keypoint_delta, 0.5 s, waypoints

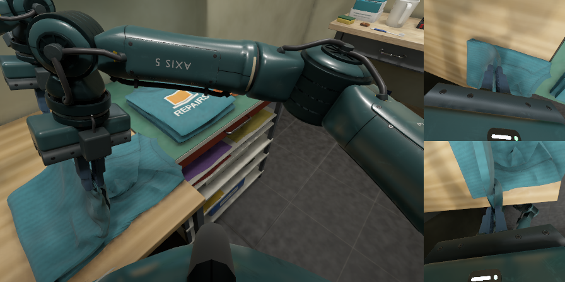R -195 289 191, -21 96 -21, 68 29 67, 6. L -348 287 356, -21 96 -21, 68 30 67, 8. Base. Head 0 46. Camera 1276, 0 72 70, 100 0 0

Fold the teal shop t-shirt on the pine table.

R544546544481488482486497487 L545547544479492480486490488 B500500500 E500501
